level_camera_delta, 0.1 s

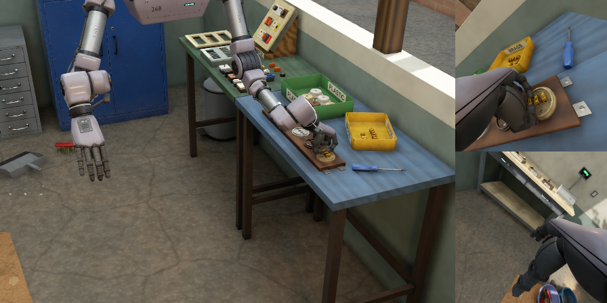R -357 822 1337, 0 100 0, 42 0 -91, 96, tips 15 -12 123, 26 105 124, 5 106 125, -16 106 122, -40 102 103. L 337 1033 1754, 0 100 0, -84 0 -54, 3, tips 15 -34 109, 22 -59 111, 5 -43 67, -11 -40 60, -27 -38 54. Base. Camera 1820, 0 50 86, 100 0 0

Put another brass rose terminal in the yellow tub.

R500500500 L500483502500504500497t503480489i498522483m500500498r500500498l500499498 B500500500
